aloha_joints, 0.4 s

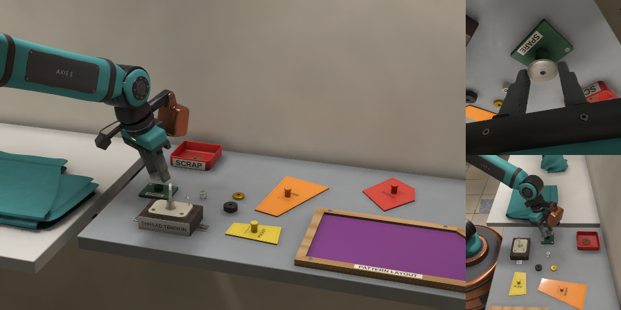R joints 21 -6 119 -6 48 16, 600 -225 52, 27 -19 -94, 56 83 0, 37. Camera -817 -781 758, 88 24 -40, 27 -96 0
[0.367, -0.099, 2.069, -0.100, 0.843, 0.285, 0.34]

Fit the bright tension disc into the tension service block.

[0.454, -0.181, 2.027, -0.057, 0.963, 0.172, 0.27]
